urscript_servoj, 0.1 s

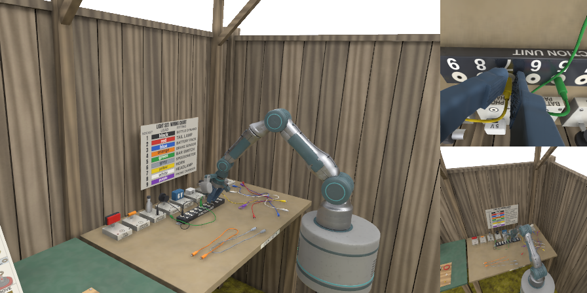R joints -1 43 98 -10 18 31, 697 -6 888, 37 -5 -93, 34 94 8, 10. Torso joints 188. Base. Camera -196 1503 1619, 48 -85 -23, -87 -50 5
servoj([-0.0114, 0.7511, 1.7056, -0.1786, 0.3100, 0.5341])
rq_move(227)
set_torso([0.188])
set_base([0.000, 0.000, 0.0000])

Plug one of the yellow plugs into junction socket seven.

servoj([-0.0086, 0.7761, 1.7016, -0.1647, 0.3059, 0.5203])
rq_move(253)
set_base([0.000, 0.000, 0.0002])
